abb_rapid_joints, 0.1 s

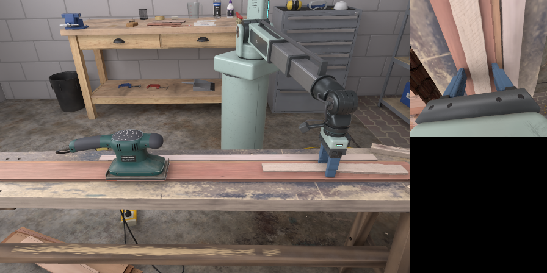R joints 35 86 159 170 0 -86 -79, 728 -472 24, 0 0 -100, -70 72 0, 59. Camera 1009 -1249 561, -64 59 -50, 69 73 -2
MoveAbsJ [34.9,86.0,158.8,169.8,-0.1,-86.1,-79.2], vmax, fine, tool0;
g_MoveTo 59.4;

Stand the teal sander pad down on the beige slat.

MoveAbsJ [34.9,86.8,158.2,169.2,-0.1,-86.9,-79.2], vmax, fine, tool0;
g_MoveTo 59.5;
